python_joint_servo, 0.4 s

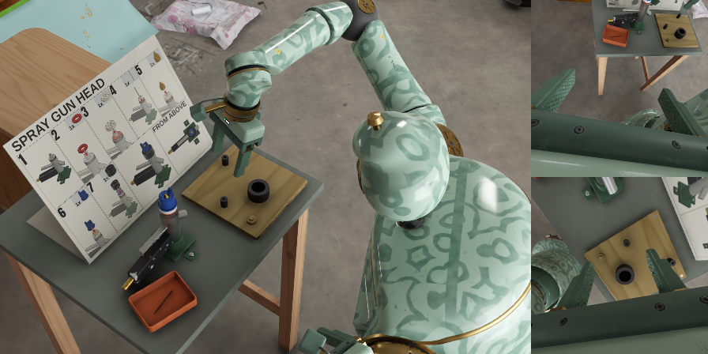R joints 145 46 -107 113 -97 95 -18, 513 -177 180, 18 13 -98, 79 -61 6, 68. L joints 78 80 31 142 -88 127 -4, 275 272 317, 61 -45 -65, -60 -80 -1, 110. Torso joints 157. Base. Camera 213 651 1125, 17 -64 -75, -96 -27 1
right.servo_j([2.532, 0.811, -1.859, 1.977, -1.701, 1.664, -0.309])
right.gripper.move(0.068)
left.servo_j([1.356, 1.388, 0.536, 2.473, -1.537, 2.217, -0.072])
left.gripper.move(0.110)
torso.move(0.157)
base.move(0.000, 0.000, 0.000)

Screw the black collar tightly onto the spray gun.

right.servo_j([2.515, 0.949, -1.953, 2.113, -1.743, 1.696, -0.613])
left.servo_j([1.356, 1.389, 0.535, 2.474, -1.537, 2.216, -0.072])
